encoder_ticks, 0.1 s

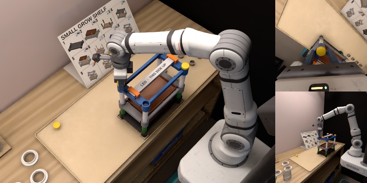R joints -20 14 102 0 63 154, 514 163 286, 0 1 -100, 71 -70 0, 45. Torso joints 480. Base. Camera -27 625 1286, 39 -40 -83, -71 -70 0
1824,2206,3214,2051,2769,3802,45,480,0,0,2048

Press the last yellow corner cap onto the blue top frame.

1824,2206,3214,2051,2769,3802,45,480,0,0,2048
